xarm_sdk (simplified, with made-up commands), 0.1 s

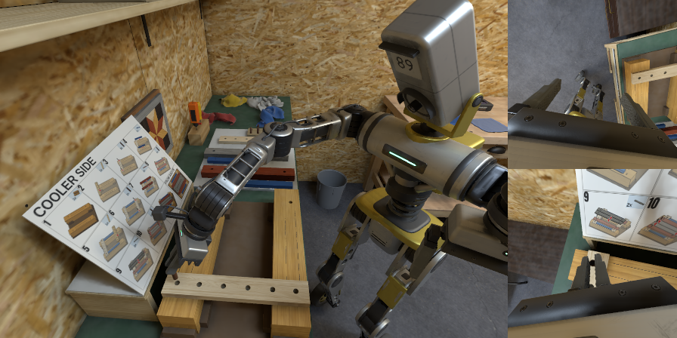R 720 -127 201, 56 -12 -82, -21 -98 0, 11. L 387 263 389, 0 0 -100, 46 -89 -1, 110. Base. Camera 729 268 737, -41 -69 -60, -85 52 -1
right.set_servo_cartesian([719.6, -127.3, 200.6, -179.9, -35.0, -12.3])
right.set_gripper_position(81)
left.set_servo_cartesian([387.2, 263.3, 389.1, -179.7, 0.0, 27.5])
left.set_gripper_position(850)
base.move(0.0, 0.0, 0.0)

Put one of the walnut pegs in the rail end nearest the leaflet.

right.set_servo_cartesian([720.0, -127.4, 183.7, -179.9, -35.1, -12.3])
right.set_gripper_position(3)
